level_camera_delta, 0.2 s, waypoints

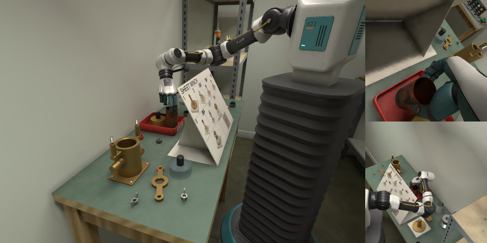R -50 333 874, 0 100 0, 18 0 -98, 48, tips 14 15 124, 24 78 125, 6 78 125, -10 43 56, -22 42 51. Base. Camera 434, 0 41 91, 100 -1 0

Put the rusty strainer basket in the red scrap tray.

R500500500500500500503t500497500i500503500m499503500r500500500l500500500 B500500500
